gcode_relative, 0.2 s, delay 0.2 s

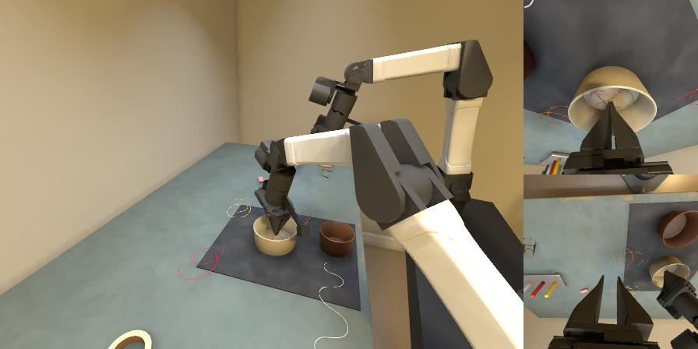R 398 -226 986, 28 1 -96, -3 100 1, 23. L 489 -6 839, 27 -19 -94, 59 81 0, 1. Camera 292 489 1260, 40 -81 -42, -90 -44 1

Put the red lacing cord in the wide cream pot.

T2 G91 G1 X0.0 Y0.0 Z0.0 A0.0 B0.0 C0.0 S22.5
